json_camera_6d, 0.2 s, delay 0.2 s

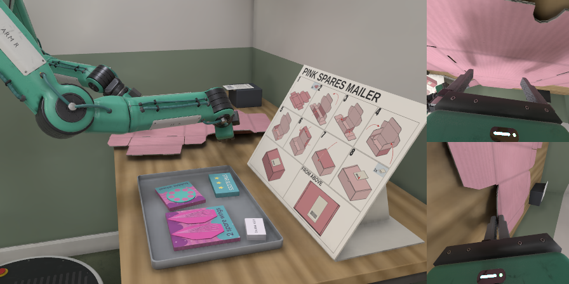R 44 -35 1173, 17 28 94, -12 -95 30, 6. L -213 -77 1305, 74 62 25, -1 -36 93, 110. Base. Camera 436, 0 -93 -36
{"right": {"position": [0.044, -0.035, 1.173], "rotation": [-0.979, 0.162, 0.127, -0.117, -0.946, 0.303], "gripper": 0.006}, "left": {"position": [-0.213, -0.077, 1.305], "rotation": [-0.671, 0.693, 0.262, -0.008, -0.360, 0.933], "gripper": 0.110}, "base": [0.000, 0.000, 0.000]}

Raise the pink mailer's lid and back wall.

{"right": {"position": [0.045, -0.034, 1.173], "rotation": [-0.979, 0.162, 0.124, -0.118, -0.945, 0.305], "gripper": 0.007}, "left": {"position": [-0.225, -0.050, 1.316], "rotation": [-0.672, 0.693, 0.262, -0.009, -0.361, 0.932], "gripper": 0.110}, "base": [0.000, 0.000, 0.000]}
